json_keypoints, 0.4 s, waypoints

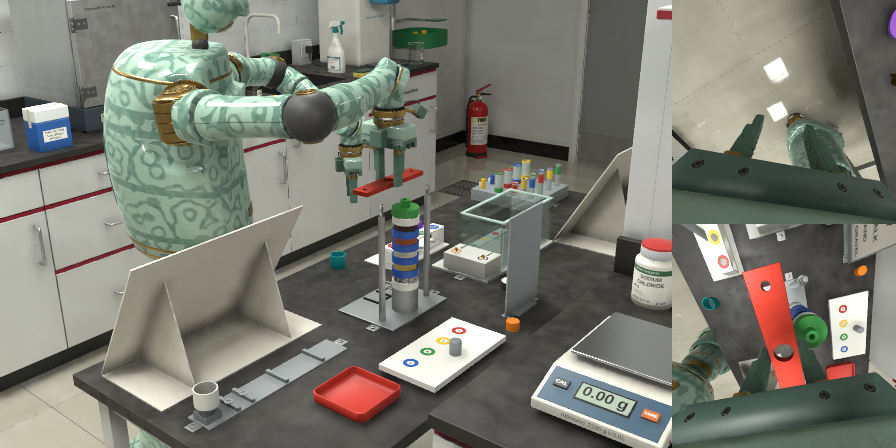R 474 -165 297, 0 -1 -100, 76 -65 1, 37. L 393 404 73, 1 0 -100, 15 -99 0, 55. Base. Camera 399 -1765 794, -2 94 -35, 100 1 -3
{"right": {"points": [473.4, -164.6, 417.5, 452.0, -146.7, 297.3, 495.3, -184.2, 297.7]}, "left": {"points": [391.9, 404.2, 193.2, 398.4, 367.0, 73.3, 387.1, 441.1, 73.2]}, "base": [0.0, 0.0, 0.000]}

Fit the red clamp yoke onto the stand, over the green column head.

{"right": {"points": [502.5, -193.2, 409.6, 486.2, -179.8, 289.5, 518.7, -207.9, 289.7]}, "left": {"points": [391.9, 403.9, 193.3, 398.4, 366.7, 73.4, 387.1, 440.8, 73.2]}}
